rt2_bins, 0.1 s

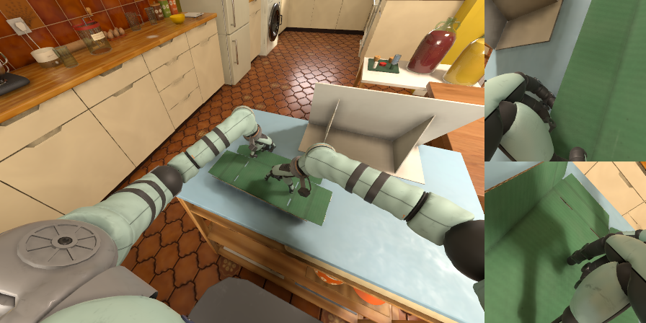R 491 107 10, -1 -1 -100, 18 98 -1, 57, tips 12 -8 103, 14 88 104, 5 37 62. L 590 209 15, -14 10 -99, -80 58 17, 29, tips 13 -10 91, 13 -68 92, 5 -37 62. Base. Camera 140 37 544, 56 33 -76, 44 -90 -6

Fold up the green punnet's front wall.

0 128 128 128 128 128 128 122 128 128 128 128 128 128 128 128 128 122 128 134 128 128 128 163 128 128 128 128 128 128 128 128 128 128 128 128
